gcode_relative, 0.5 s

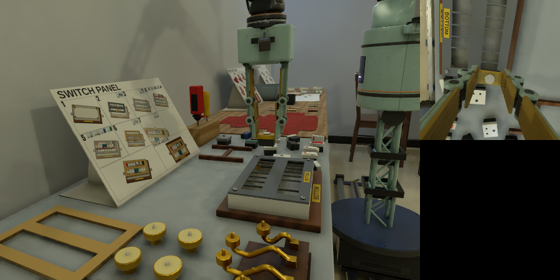R 419 813 139, 0 -3 -100, 100 -1 0, 43. Base. Camera 284 1505 304, 38 -89 -26, -92 -38 -5

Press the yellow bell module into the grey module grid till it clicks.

G91 G1 X-2.7 Y22.2 Z-26.1 A-0.1 B0.0 C0.7 S35.2
